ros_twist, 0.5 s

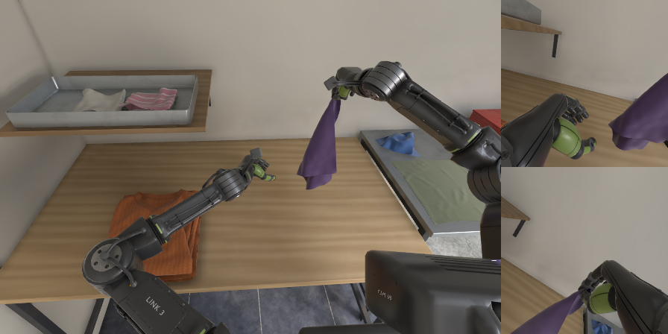R 663 -63 431, 46 0 -89, 89 1 46, 0, tips 14 50 120, 19 57 126, 4 55 124, -13 49 122, -28 52 109. L 588 132 217, 30 -76 -58, -94 -33 -5, 37, tips 15 -21 124, 21 -73 125, 4 -73 126, -13 -73 122, -27 -75 110. Base. Camera -49 228 777, 76 -5 -65, -5 -100 1

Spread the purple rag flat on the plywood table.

right_twist: {linear: {x: 0.000, y: 0.000, z: 0.000}, angular: {x: 0.00, y: 0.00, z: 0.00}}
right_gripper: {position: 0.001}
right_thumb: {thumb_x: 0.000, thumb_y: 0.000, thumb_z: 0.000}
right_index: {index_x: 0.000, index_y: 0.000, index_z: 0.000}
right_middle: {middle_x: 0.000, middle_y: 0.000, middle_z: 0.000}
right_ring: {ring_x: 0.000, ring_y: 0.000, ring_z: 0.000}
right_little: {little_x: 0.000, little_y: 0.000, little_z: 0.000}
left_twist: {linear: {x: -0.033, y: 0.000, z: -0.062}, angular: {x: -0.43, y: -0.08, z: 0.10}}
left_gripper: {position: 0.037}
left_thumb: {thumb_x: 0.000, thumb_y: 0.000, thumb_z: 0.000}
left_index: {index_x: 0.000, index_y: 0.000, index_z: 0.000}
left_middle: {middle_x: 0.000, middle_y: 0.000, middle_z: 0.000}
left_ring: {ring_x: 0.000, ring_y: 0.000, ring_z: 0.000}
left_little: {little_x: 0.000, little_y: 0.000, little_z: 0.000}
cmd_vel: {linear: {x: 0.000, y: 0.000}, angular: {z: 0.000}}
